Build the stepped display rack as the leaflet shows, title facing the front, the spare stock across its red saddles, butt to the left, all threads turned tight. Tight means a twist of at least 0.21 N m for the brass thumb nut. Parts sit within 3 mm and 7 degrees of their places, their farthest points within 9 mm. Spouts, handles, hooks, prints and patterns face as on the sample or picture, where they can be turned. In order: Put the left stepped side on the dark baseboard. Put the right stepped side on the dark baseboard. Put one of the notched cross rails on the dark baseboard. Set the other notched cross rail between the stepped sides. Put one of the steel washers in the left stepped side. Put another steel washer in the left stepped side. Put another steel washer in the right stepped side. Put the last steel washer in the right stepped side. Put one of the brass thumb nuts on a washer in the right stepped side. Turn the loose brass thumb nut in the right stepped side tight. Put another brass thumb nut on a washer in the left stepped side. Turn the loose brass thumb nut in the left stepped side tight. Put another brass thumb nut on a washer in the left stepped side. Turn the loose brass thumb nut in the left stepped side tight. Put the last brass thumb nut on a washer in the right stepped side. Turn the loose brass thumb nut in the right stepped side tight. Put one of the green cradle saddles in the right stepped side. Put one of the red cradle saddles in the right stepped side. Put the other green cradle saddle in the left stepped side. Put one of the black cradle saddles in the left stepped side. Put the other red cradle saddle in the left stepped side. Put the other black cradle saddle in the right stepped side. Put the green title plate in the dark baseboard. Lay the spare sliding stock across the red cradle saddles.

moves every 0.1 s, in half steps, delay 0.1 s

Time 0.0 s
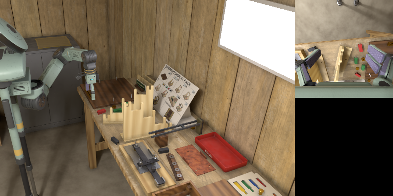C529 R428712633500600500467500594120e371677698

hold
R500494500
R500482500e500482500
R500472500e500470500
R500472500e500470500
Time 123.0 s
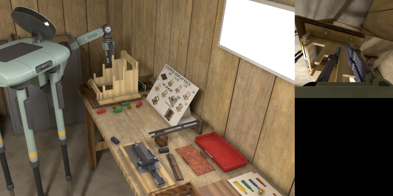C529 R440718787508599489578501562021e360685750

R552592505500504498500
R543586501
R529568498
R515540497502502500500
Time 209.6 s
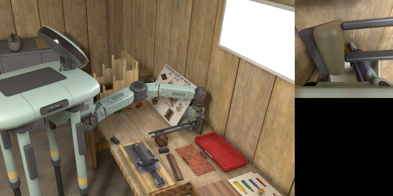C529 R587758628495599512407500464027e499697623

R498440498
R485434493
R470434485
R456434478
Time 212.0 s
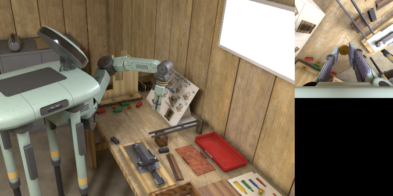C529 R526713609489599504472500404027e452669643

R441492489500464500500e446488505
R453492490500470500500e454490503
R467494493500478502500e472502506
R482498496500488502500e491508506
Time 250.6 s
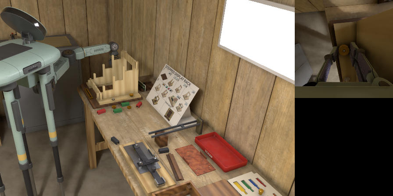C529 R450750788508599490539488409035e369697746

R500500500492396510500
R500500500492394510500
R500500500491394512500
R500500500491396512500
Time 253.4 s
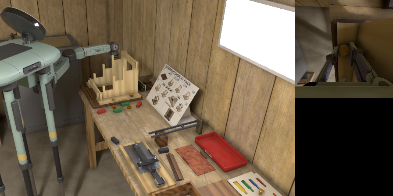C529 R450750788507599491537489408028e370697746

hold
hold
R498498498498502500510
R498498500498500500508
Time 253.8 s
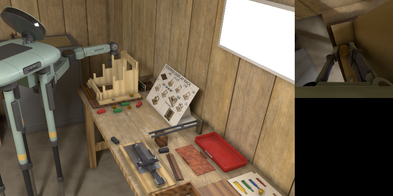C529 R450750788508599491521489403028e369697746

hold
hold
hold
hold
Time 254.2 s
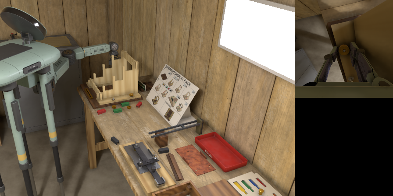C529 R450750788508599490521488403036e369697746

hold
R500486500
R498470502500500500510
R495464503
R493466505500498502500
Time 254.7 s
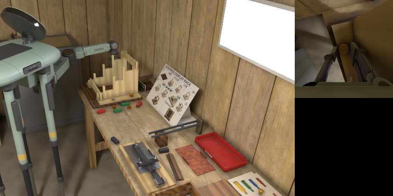C529 R450747788508599490521488403036e369696746

R483464504501490504500
R467456503501480504500
R440448502501472504500
R418442499501466506500
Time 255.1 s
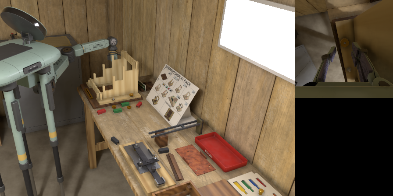C529 R446739789507599491528489405046e367691745

R408440491500464508500
R408440482500466508500
R413442467499468506500
R420442452497470505500
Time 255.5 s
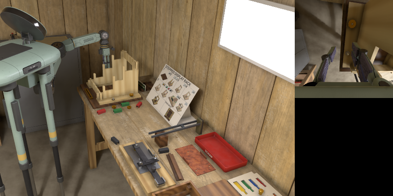C529 R428726787504600494552492415046e350682745

R439444434497476505500
R460448418497482505500
R486456405497488503500e463474480
R506464397e479490491
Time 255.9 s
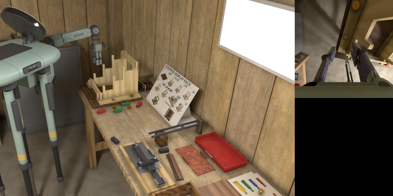C529 R414714774502600494567494426046e334673739

R523472394e497490495
R534478397e513486495
R543482397e529502506
R549488396498502500500e541504511
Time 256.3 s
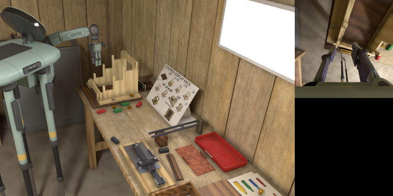C529 R418708752502600493569494428046e331669737

R553494403e548496506
R558496402e561508511
R559500404e569508511
R563506407e573500503
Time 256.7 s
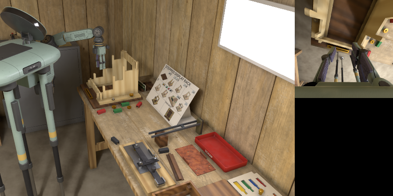C529 R429706730501600493568494427046e341670739

R564512413500496500500e581510503
R567518414500494502500e586512500
R571524419498490502500e586506492
R570530423498486502500e592520491
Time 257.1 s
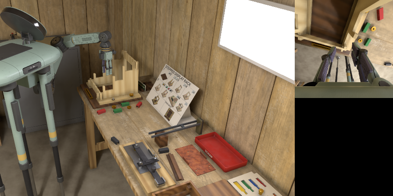C529 R443708711501600493570495429046e359671739

R570540429498482502500e590524489
R573548434497478503500e584514479
R574556442497472503500e579510474
R572564450497468503500
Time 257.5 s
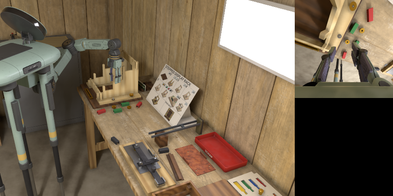C529 R459716695499600492579496439046e379674736

R570570460497466505500
R566574469495464505500
R562578477495464503500
R555578483495468503500
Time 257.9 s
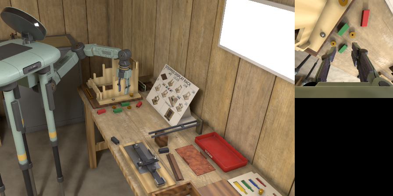C529 R474731686496599489592499460046e394679730

R539560492498480502500
R522540501
R510520502
R502506500500498498500
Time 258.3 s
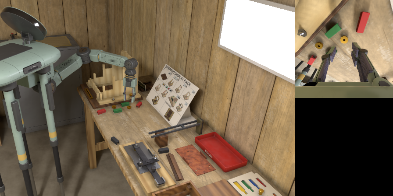C529 R483744683496599487597501475046e402685727

hold
hold
R499510504
R500522508500498500492
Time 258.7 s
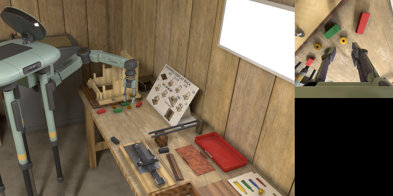C529 R483745683497599487597500476046e402685728

R500538510
R500550508500496500500
R501544504
R500534502
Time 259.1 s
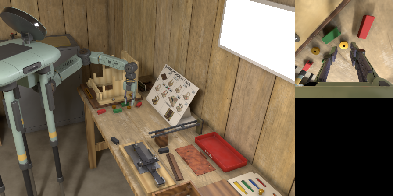C529 R483753685497599487598500478038e402689729

R500524500
R500516500
R500508500
hold
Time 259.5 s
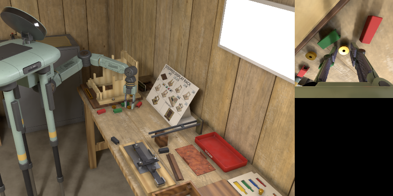C529 R483758685497599487598500478038e402691730

hold
R500500500500500500482
hold
hold
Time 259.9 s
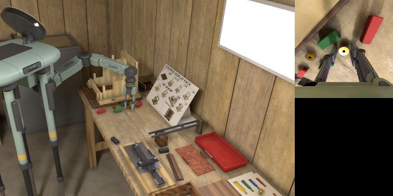C529 R483759685497599487598500478037e402691730

hold
hold
hold
hold
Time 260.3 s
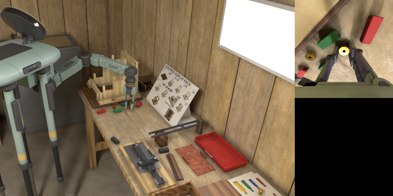C529 R483759685497599487598500478028e402691730

hold
R500486500500500500490
R500474500
R498468500
R492466498
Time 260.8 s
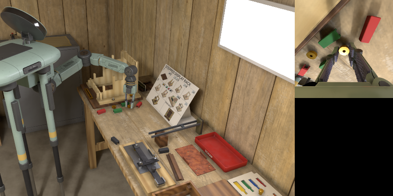C529 R483756685497599487598500478027e402690729

R480450498500494500500
R464434496500490500500
R443426498500484500500e446464521
R426428503500476502500e436484533
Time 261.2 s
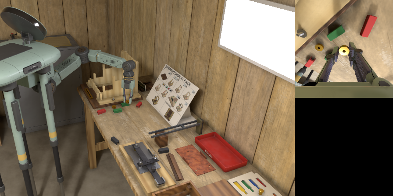C529 R479746684498599487598500482027e398684730

R415436513498474502500e425492537
R411444524498474502500e420506540
R410450536500474502500e414504537
R412454547500474502500e406494529
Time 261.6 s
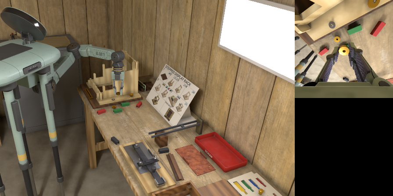C529 R461731687501599486600499500027e381681738

R416460558500478502500
R422466567500482502500
R429472575500486502500
R433476584500486502500
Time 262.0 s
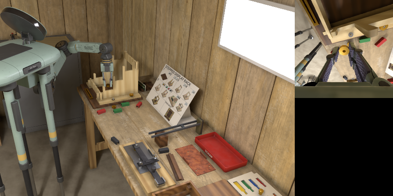C529 R443722699504599487598499517027e360680743

R438478589500488502500e419514507
R442482590500490502500e423502498
R445486593500490502500
R447488595500490502500
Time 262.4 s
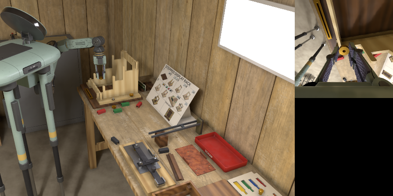C529 R429717717504599486596499526027e341681744

R450490600500490500500
R454494601502490500500
R460500600502490500500
R463506605502488500500
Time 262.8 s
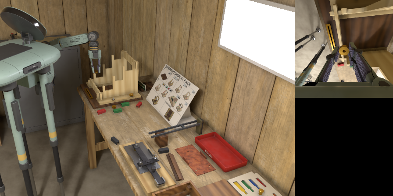C529 R418715738505599486594500533027e329683742

R472516602502486500500
R481528600502482500500e494506501
R496546593500474500500e504498501
R514564579502468500500
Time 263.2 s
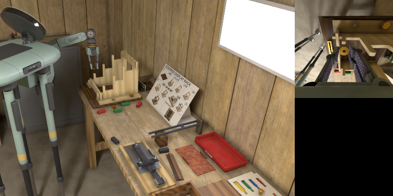C529 R411718760506599487590500544027e325685742

R532574552502466500500
R540578531502466500500
R534562513502472500500
R524542503502480498500
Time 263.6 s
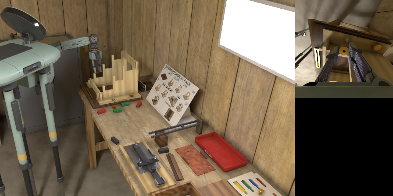C529 R416733773508599488577501564027e329688744

R513520499
hold
R500500498
hold
hold
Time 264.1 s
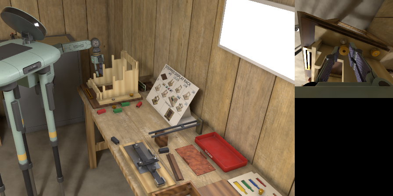C529 R419739773510599490571500570027e330690745

hold
R500512500
R498524502
R496528501500498500500
R496526501
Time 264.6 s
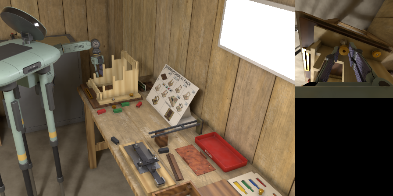C529 R419741773510599490571500570027e330691745

R498522502
R500516500
R500514500
R500514500
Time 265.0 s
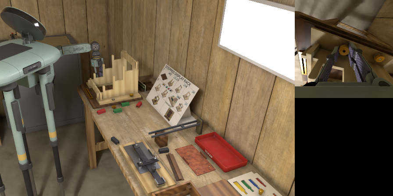C529 R418746773510599490570500571027e329694745

R500512500
R500508500
hold
hold
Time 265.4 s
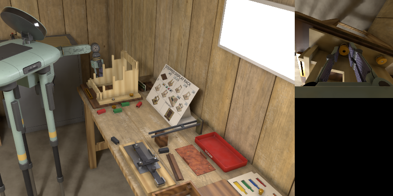C529 R418749773510599490570500571028e328695746

hold
hold
R500500500500508498506
R500500500502522498500
R502500500505552495500
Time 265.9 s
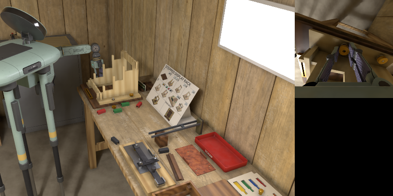C529 R418749773510599490574500568028e329695746

R502500500508582490500
R500500500511598488500
R500500500511598488500
R500500500511598488500
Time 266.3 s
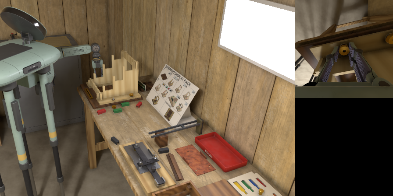C529 R418749773509599490599492513028e329698746

R500500498509600488500
R500500498508602490500e503528505
R500500498508600490500
R500500498509600488500
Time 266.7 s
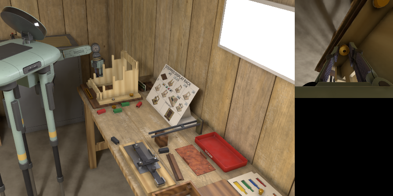C529 R418749773509599490581487442028e329702747

R500500498509598488500
R500500498508584491500
R500500498505562495510
R500500498503528497507
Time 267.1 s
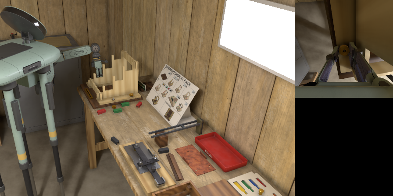C529 R418749773510599490527488405028e329706747

R500500498498492500500
R498500500495446505500
R500500500490408510500
R500500500489392512500
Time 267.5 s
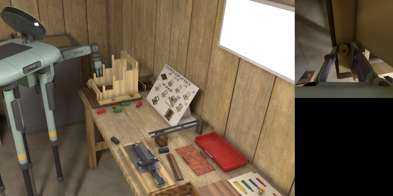C529 R418749773510599490545487412035e329705747

R500500500489390512500
R500498500490392510500
R500500500488390510500
R498500500488390510500e498488498
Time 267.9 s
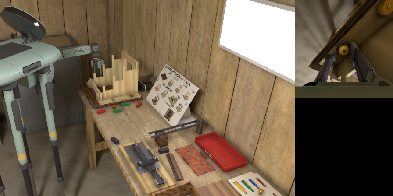C529 R419749773510599490596488474035e329701747

R500500502489388512500
R500500500489392512500
R500498500487390512500
R500500500490392510500
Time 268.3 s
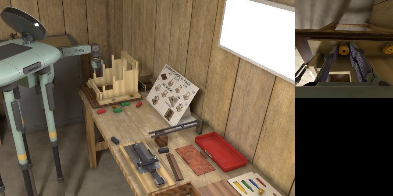C529 R418749773510599490584497554035e329697746

R500500500490394510500
R500500500490408508500
R500500500492432507489
R500500500497468503500
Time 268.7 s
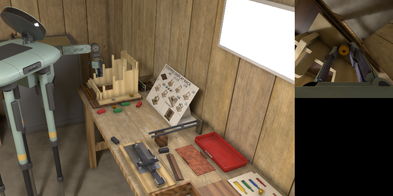C529 R418749773510599490528507596035e329692745

R500500500500508500500
R500500500505554495500e501524506
R500500498510590490500
R500500498511606488500
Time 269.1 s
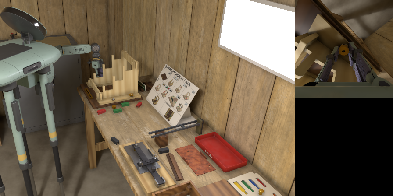C529 R418749773510599490544504589028e329693745

R500500500510610490496
R500500500510610490500
R500500500511610488500
R500500500511612486500
